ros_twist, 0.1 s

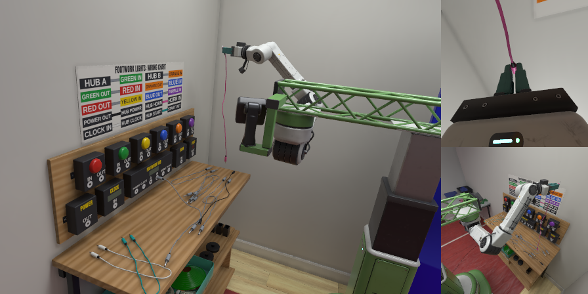R 776 -398 726, 94 -34 0, 34 94 0, 11. Base. Camera 210 1095 753, 32 -89 -33, -92 -37 9

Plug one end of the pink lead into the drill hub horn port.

twist: {linear: {x: 0.000, y: 0.000, z: 0.000}, angular: {x: 0.00, y: 0.00, z: 0.00}}
gripper: {position: 0.000}
cmd_vel: {linear: {x: 0.000, y: 0.000}, angular: {z: 0.00}}
